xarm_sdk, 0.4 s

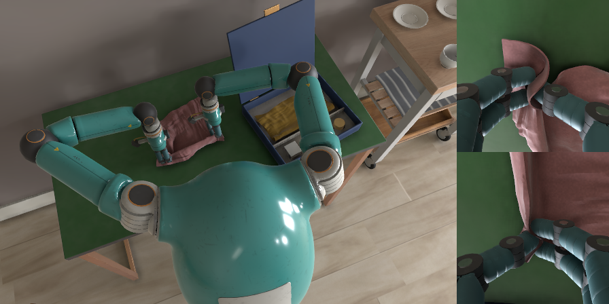R 399 -2 39, -16 -5 -99, 96 23 -17, 0, tips 0 -3 142, 12 6 144, -12 8 144. L 349 191 32, -16 -7 -99, 99 3 -16, 0, tips 0 5 142, 12 -6 143, -12 -8 144. Base. Camera -230 57 1151, 44 -7 -90, -20 -98 -2
right.set_servo_cartesian([398.9, -1.6, 38.7, -170.1, 0.9, 103.4])
right.set_gripper_position(0)
right.move_thumb(0.0, -3.3, 142.2)
right.move_index(11.5, 6.1, 144.0)
right.move_middle(-11.5, 7.8, 144.0)
left.set_servo_cartesian([349.2, 191.5, 32.0, -170.8, 3.8, 92.3])
left.set_gripper_position(0)
left.move_thumb(0.0, 4.8, 142.1)
left.move_index(11.5, -6.0, 143.3)
left.move_middle(-11.5, -7.8, 143.6)
base.move(0.0, 0.0, 0.0)

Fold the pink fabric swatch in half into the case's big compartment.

right.set_servo_cartesian([399.1, -2.2, 37.9, -170.2, 1.0, 103.4])
right.set_gripper_position(232)
right.move_thumb(0.0, -29.4, 145.3)
right.move_index(11.5, 32.3, 146.5)
right.move_middle(-11.5, 32.0, 146.6)
left.set_servo_cartesian([348.5, 191.6, 31.3, -170.7, 3.7, 92.4])
left.set_gripper_position(241)
left.move_thumb(0.0, 30.9, 145.2)
left.move_index(11.5, -32.7, 146.3)
left.move_middle(-11.5, -31.9, 146.6)
base.move(-0.1, -0.1, 0.0)
